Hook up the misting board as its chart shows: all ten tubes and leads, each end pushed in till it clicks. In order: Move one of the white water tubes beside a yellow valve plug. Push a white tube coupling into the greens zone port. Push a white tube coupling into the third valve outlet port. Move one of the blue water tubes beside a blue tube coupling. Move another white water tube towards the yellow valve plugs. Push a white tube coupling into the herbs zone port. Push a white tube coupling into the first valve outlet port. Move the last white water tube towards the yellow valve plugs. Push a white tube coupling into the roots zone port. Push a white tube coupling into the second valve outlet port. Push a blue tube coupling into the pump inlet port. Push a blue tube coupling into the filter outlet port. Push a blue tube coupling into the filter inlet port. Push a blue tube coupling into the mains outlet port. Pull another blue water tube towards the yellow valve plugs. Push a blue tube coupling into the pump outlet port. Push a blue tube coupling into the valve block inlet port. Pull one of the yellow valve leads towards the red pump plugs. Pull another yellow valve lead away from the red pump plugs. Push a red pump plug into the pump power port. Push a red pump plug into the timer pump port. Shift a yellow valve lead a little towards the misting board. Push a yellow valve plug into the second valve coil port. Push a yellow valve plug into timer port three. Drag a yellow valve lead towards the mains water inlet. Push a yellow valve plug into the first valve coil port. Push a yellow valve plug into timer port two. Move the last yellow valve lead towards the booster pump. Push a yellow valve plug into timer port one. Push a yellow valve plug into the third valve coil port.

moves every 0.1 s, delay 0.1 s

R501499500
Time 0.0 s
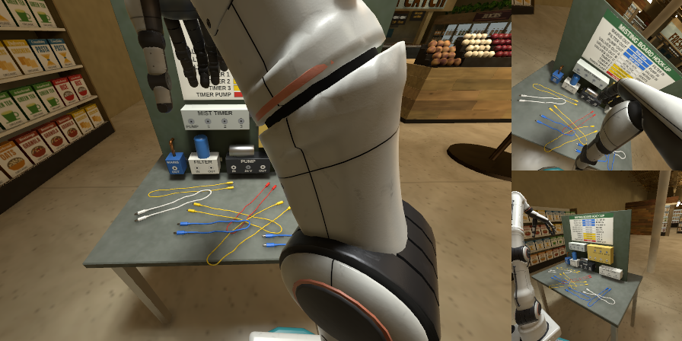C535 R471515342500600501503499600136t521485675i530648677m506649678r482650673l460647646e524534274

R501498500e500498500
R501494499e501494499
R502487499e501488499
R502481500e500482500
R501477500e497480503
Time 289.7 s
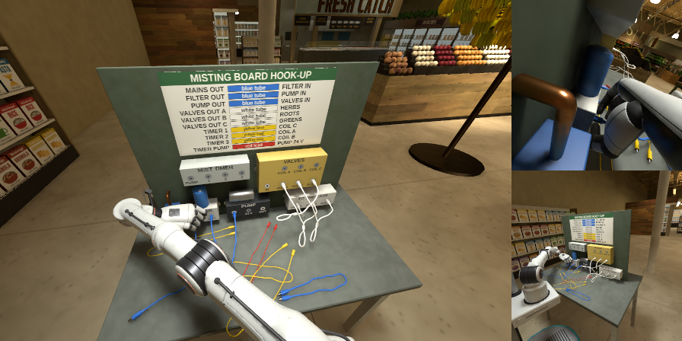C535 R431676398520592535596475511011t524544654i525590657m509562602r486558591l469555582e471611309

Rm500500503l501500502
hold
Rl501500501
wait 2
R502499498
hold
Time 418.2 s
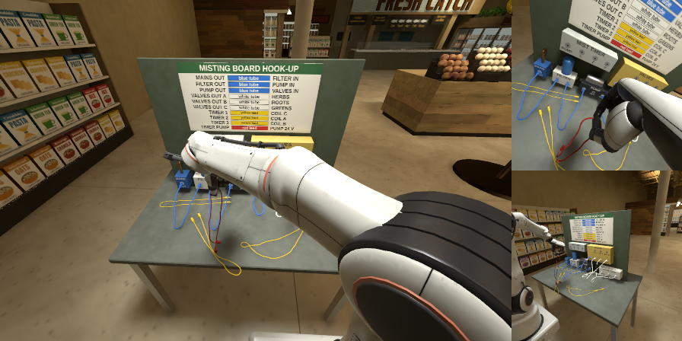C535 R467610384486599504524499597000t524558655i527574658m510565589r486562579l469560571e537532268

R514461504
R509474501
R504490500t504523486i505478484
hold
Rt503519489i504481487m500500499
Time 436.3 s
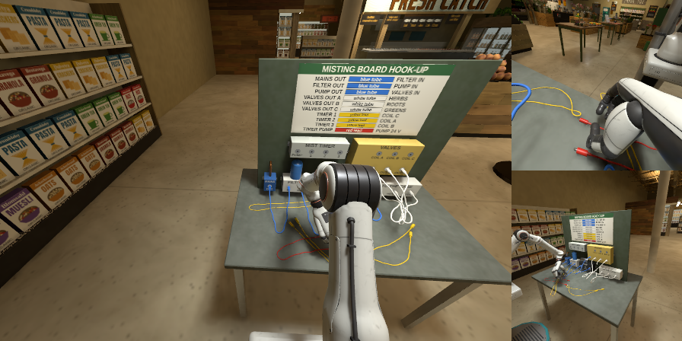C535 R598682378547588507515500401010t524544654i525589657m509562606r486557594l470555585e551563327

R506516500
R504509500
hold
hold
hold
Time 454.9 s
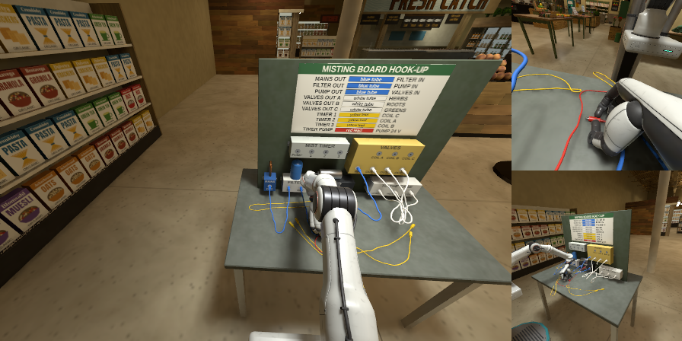C535 R599696393546588494485501401000t525551655i526579657m509562594r486557585l470558576e556591342

Rm500500496r499501496l500501497
R500499499t501511495i502490495m500502498r499502498
R500498499t502518491i503483490m500501500l501500500
R500494499t503524487i505478486m500501500r500502500
R500488499r500502499l500500499
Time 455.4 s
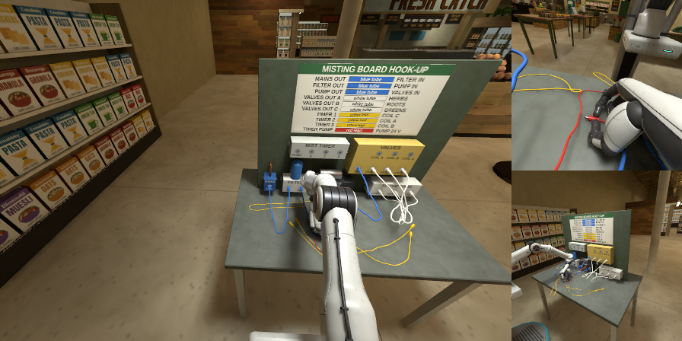C535 R599695393546588494485501401000t524552655i531578657m509563591r486559582l470558574e556590342

R497476502500497500500t503522488i499479487m500501498r500502498l500501498
R491461506499492501500t504518491i503483490m500501497r499501497
R484450510499485501500t503513493i503487492m500501497r499501497l500501498
R479449514498479501500t503515493i503486492
R476452516498475501500t503517491i503483490r500501500
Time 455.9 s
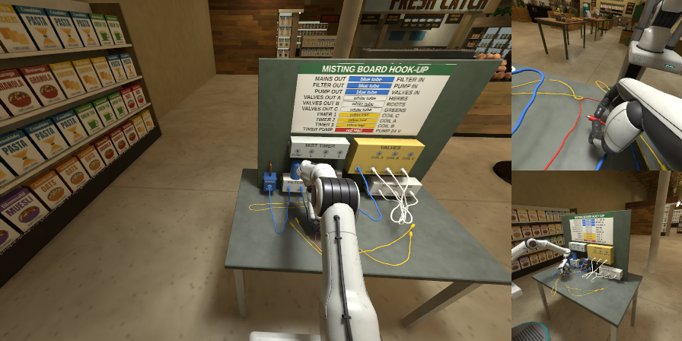C535 R593675398545589503507500400000t523552655i527578657m509565588r485561578l468560571e550576336

R475455518498474501500t503519490i503481488m500500501l500500501
R475455519498474501500t504521488i501479486
R475457519498474501500t505524487i500478485
R475459520498474501500l501500500
R475459521498474501500
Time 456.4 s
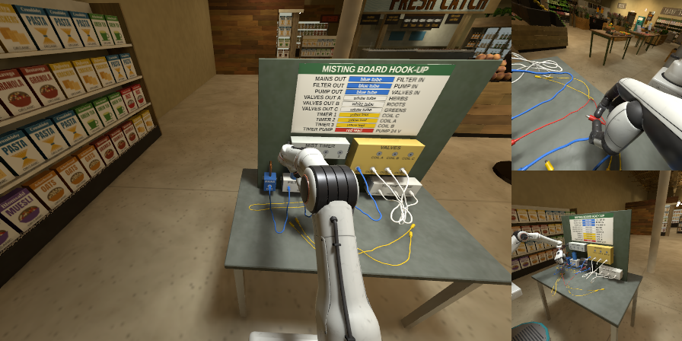C535 R579652410536591521554498416000t523553655i526578657m509565588r485562579l468560572e539561325

R476460522499474502500
R478462522499474502500
R478464523499474501500
R478465524499474502500
R479466525499475502500
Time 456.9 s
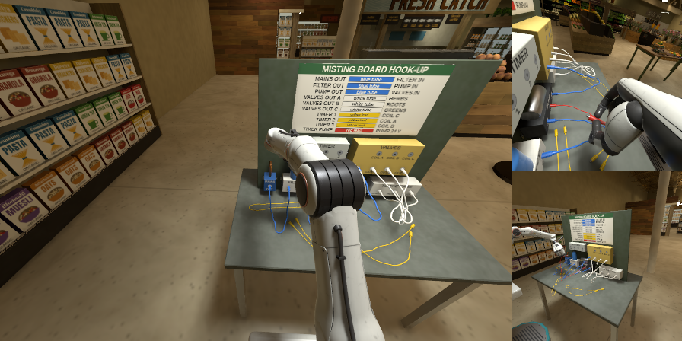C535 R565632423520593531588497452000t523553655i526578657m509565588r486562579l468560572e535552316

R480466527500474502500
R482470527500476502500
R487475526500479502500
R491483524500483502500
R495489521501489502500
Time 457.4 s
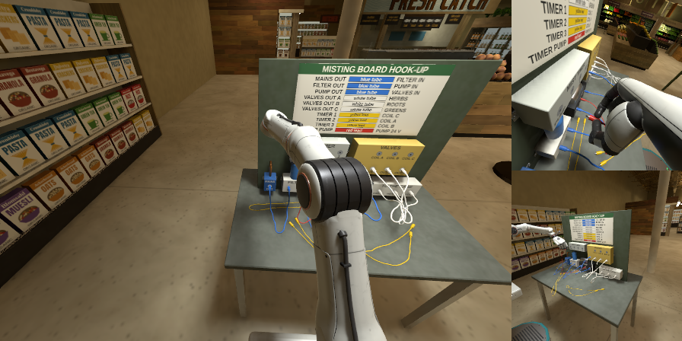C535 R555618438504594533600499491000t523553655i526578657m509565588r486562579l468560572e535550313

R499495514
R500498506
R501499501501500500500t506522487i505479486
Rt505518490i504483489m500500499r500500499l501500499
R501499498501500500500t504514493i503487492m500500498r500501498l500500499
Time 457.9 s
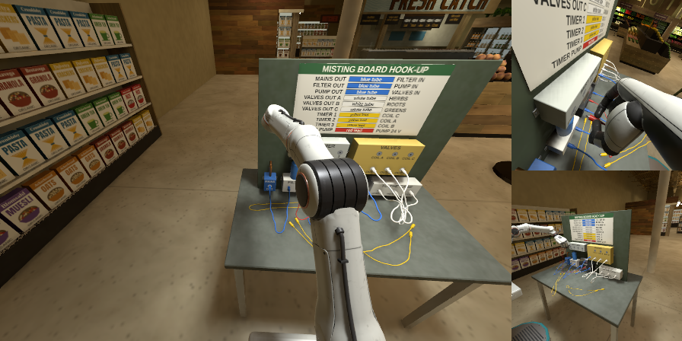C535 R554616442502594534600500495000t523552655i526578657m509565588r486562579l468560572e535551315

Rt504511494i502489494m500500499r500500499
Rl501500500
Rm500500501l501500501
R501499503500499500500
R500498513498498500500
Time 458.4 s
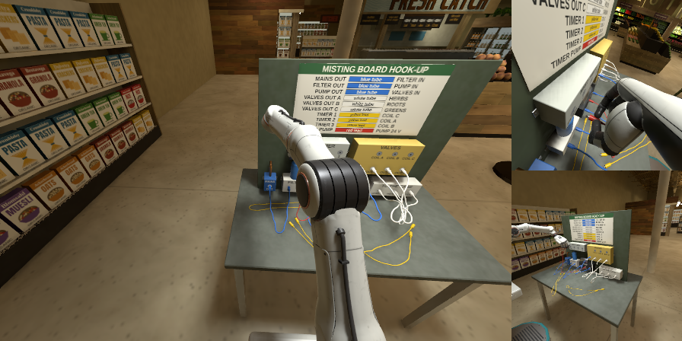C535 R554616442502594535600500496000t523552655i526578657m509565588r486562578l468560571e535551315

R500498518497498501500
R501500516t503513494i502489493m500500501r500500501l501499501
R502499510t504515492i503486491
R501498506t504518491i504484490
R501498504t504515492i503487492r499500499
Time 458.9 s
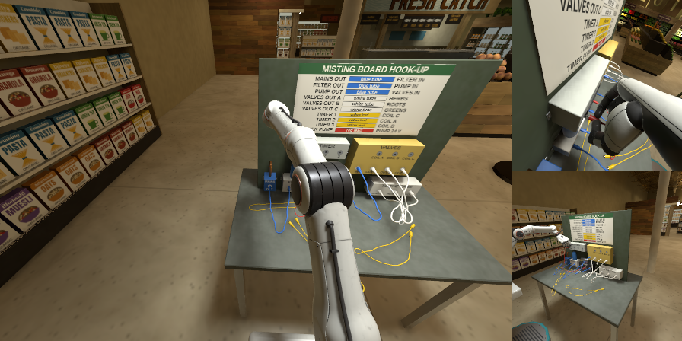C535 R554616449500595532600500498000t523552655i526578657m509565589r486562580l469559572e535558323

R501499503t503512494i502489494l500501500
R501499503
Rt503515493i503486492l501500500
Rt504518491i504484490
Rt504520489i504482488
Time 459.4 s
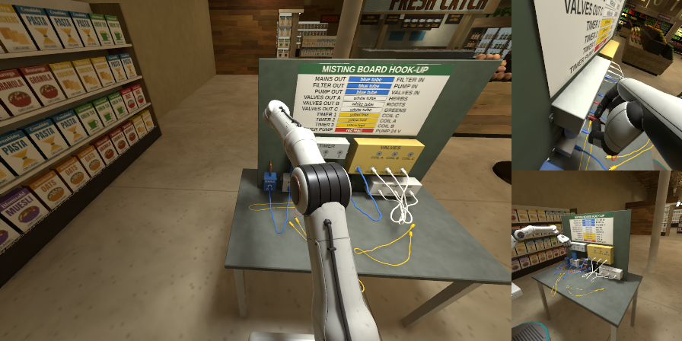C535 R554616451500595532600501498000t523552655i526578657m509565589r485562579l469560572e535560324

Rt505522488i505480487
Rt505524486i505477485
hold
R500499501
R500498503500501500500
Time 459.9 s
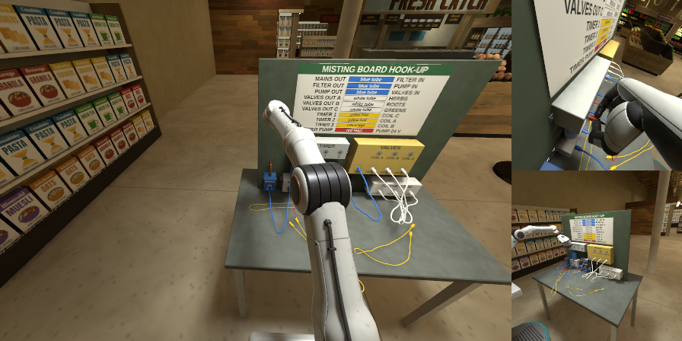C535 R554616451500595532600501497000t523552655i526578657m509565589r485562579l469560572e535560324

R500498505499502500500
R500498506498502500500
R500499507499502500500
R500499507500502500500
hold
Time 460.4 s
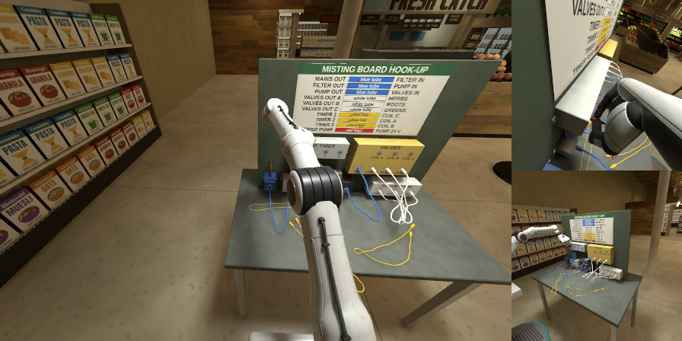C535 R554616453501595530600501493000t522553655i526578658m509565589r485562579l469560572e534566330

R500499504
hold
hold
R500499501
R500499499t505518491i504482489
R500499499t501506497i501494497l500500501
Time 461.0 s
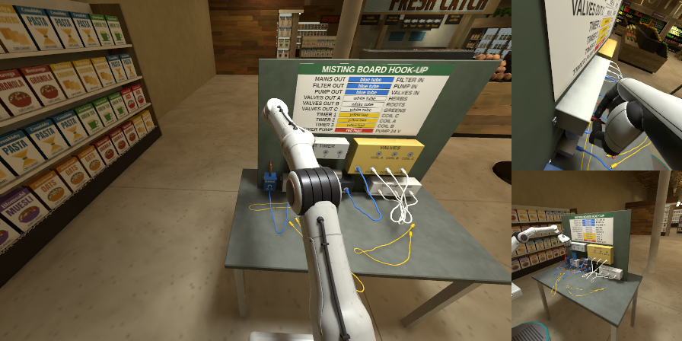C535 R554616453501595531600501493000t522553655i526578658m509565589r485562579l469560572e534565329

R500500499500500501500t500499500i500501500l500500501
Rl501500500
Rt500498500i500502500l501500500
Rt500497500i500502500
Rt500494500i499507500m500499503r500499502l501499502
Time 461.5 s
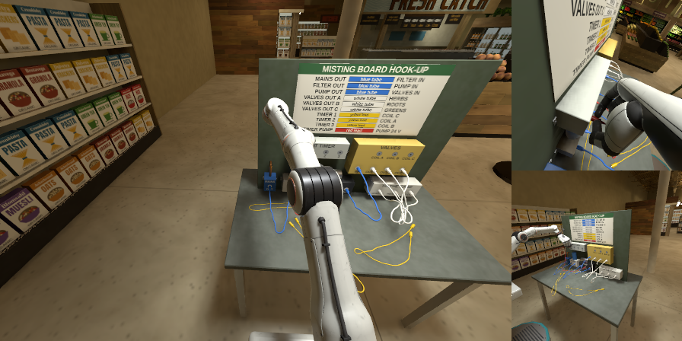C535 R554616453501595531600502493000t522551655i526581658m509565589r485562579l468559572e534565329

Rt502492500i499511499m500499508l500500504
Rt502495500i499508499m500499508r501497508l501498505
Rt502498500i500503499m499500509r500498505l502497508
Ri500499500m499499507r500498508l501498505
Rm500500503r500499507l500500504
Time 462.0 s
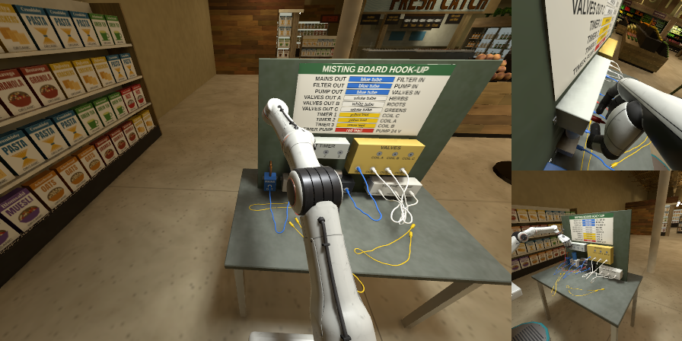C535 R554616453501595531600502493012t524544655i525591657m509563600r486558587l469556580e534565329

Rm500500503r500498504l500500502
Rr500500503l501500502
hold
Rm500499502l501499502
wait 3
R501498499
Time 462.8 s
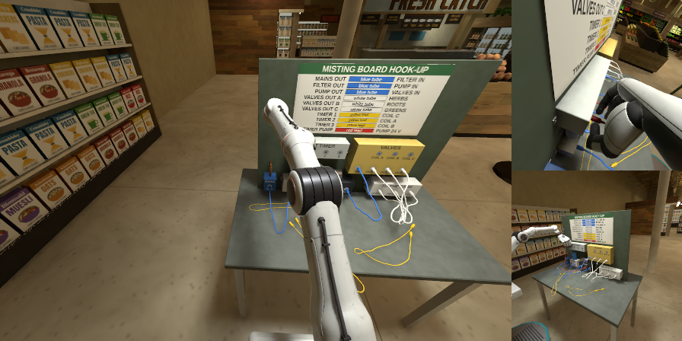C535 R554616453501595531600502493011t524544655i525590657m509561605r486557594l470555585e534565328

R502498499
hold
hold
hold
R500497493
R500496486
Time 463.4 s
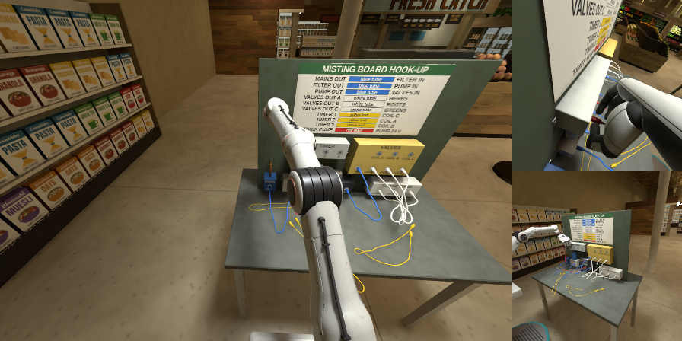C535 R555616452501595531600501493011t524544655i525590657m509561605r486557594l470555585e534564328

R499493479
R500493472
R506498463
R512504456498501500500
R519512454
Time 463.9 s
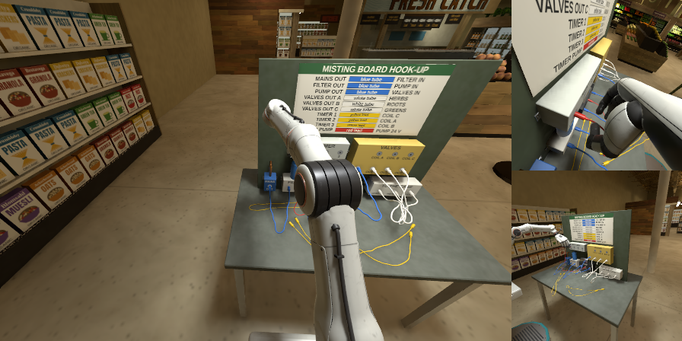C535 R556615438501595531600502493011t524544655i525590657m509561605r486557594l470555585e537548311

R524521454497502500500
R528528454496502500500
R529530455496502500500
R529531457497502500500
R530533458496503500500
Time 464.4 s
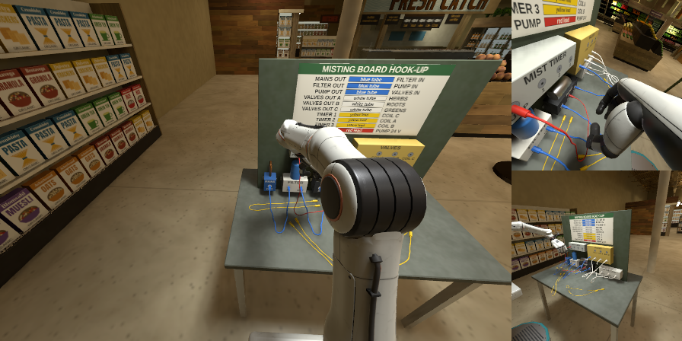C535 R570629414501596527600502491011t524544655i525590657m509561605r486557594l470555585e542539295

R530533460
R531534461497502499500
R530535461497502499500
R530536462496502500500
R530537463496502500500
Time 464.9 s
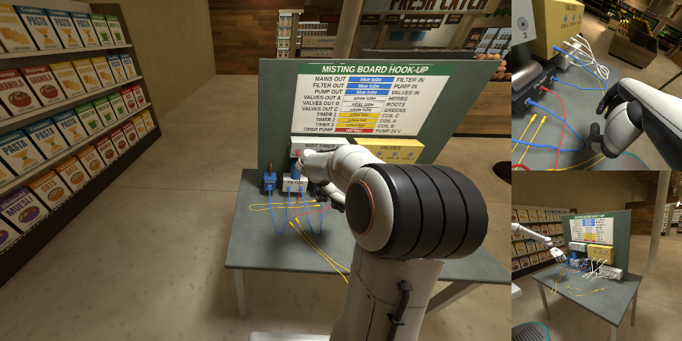C535 R586648393502597522599501487011t524544655i525590657m509561605r486557594l470555585e546536288

R530537464497503499500
R529538465497503499500
R529539466497502499500
R527538469497502499500
R522535474498502499500
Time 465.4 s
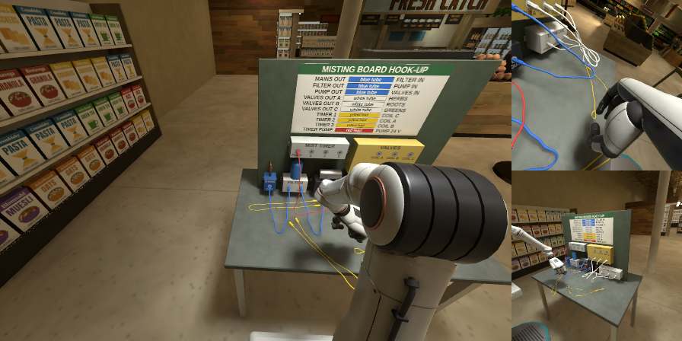C535 R602670374502599517599501484011t524544655i525590657m509561605r486557594l470555585e551537291

R517530480498502499500
R511524487
R506514493
R502505498
hold
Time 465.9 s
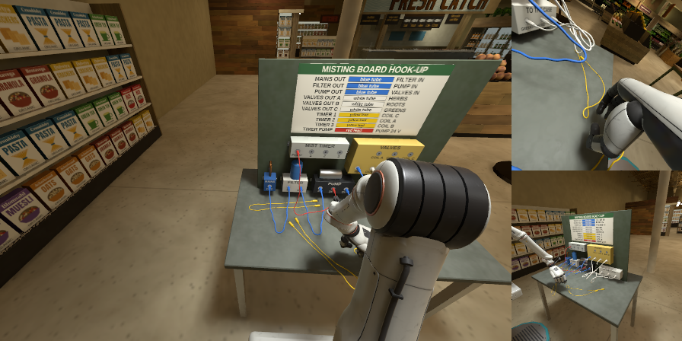C535 R609683366503599515598500482011t524544655i525590657m509561605r486557594l470555585e555540297

hold
hold
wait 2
R499500500
hold
hold
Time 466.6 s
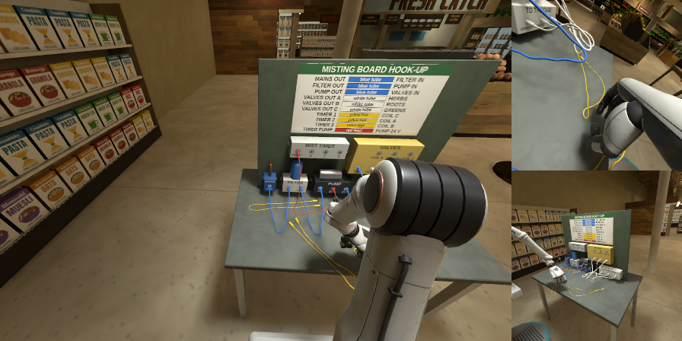C535 R609683367503599514598499482011t524544655i525590657m509561605r486557594l470555585e555540297

R501500500
R506507504
R512515508
R514520510
R513518509500500500500
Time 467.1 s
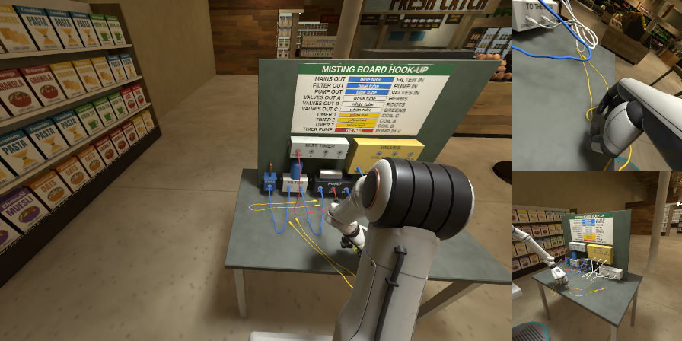C535 R613689370503599514598500482011t524544655i525590657m509561605r486557594l470555585e558544303

R508516505
R503513501
R500510499
R500507499
R500504499
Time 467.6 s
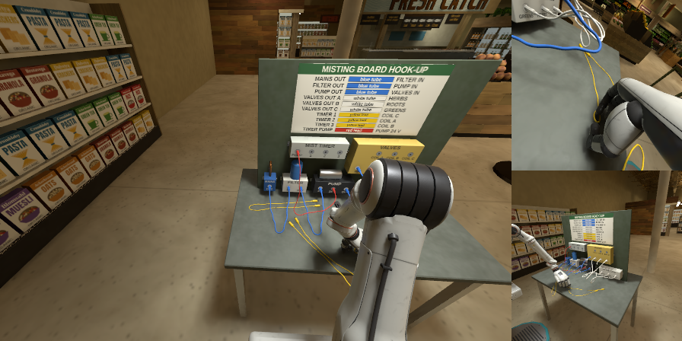C535 R615696371503599514598500482011t524544655i525590657m509561605r486557594l470555585e561548309

hold
hold
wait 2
R499501499i500499500
R500502499
R500503499
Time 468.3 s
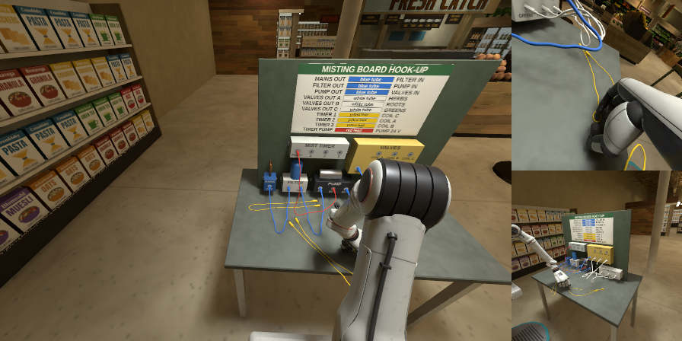C535 R615696372503599514598499482011t524544655i525590657m509561605r486557594l470555585e561548309

R499499499
hold
hold
R500500500
hold
